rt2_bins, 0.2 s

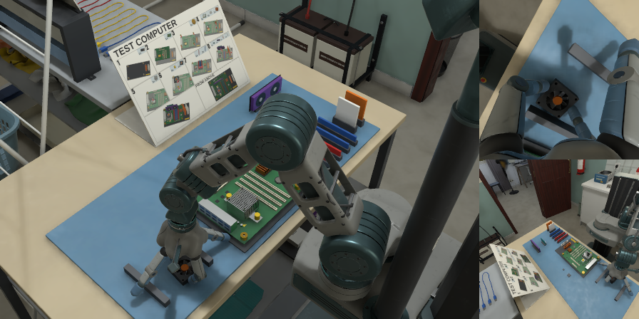R 366 310 28, 1 7 -100, 99 -16 0, 54, tips 0 -37 158, 124 0 138, 0 36 158, -124 0 138. Base. Camera -167 724 1070, 46 -52 -72, -75 -66 1

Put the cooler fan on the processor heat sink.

0 128 128 128 128 128 128 197 128 146 119 123 128 132 128 102 112 133 128 132 128 128 128
